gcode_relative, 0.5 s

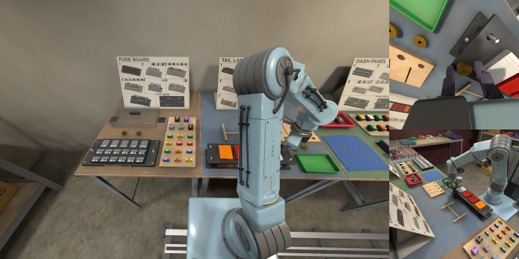R 376 -229 73, 0 1 -100, -74 67 0, 35. Base. Camera 18 186 575, 66 1 -76, 2 -100 0

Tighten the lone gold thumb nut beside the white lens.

G91 G1 X2.1 Y17.1 Z0.2 A-0.1 B-0.3 C60.5 S35.2
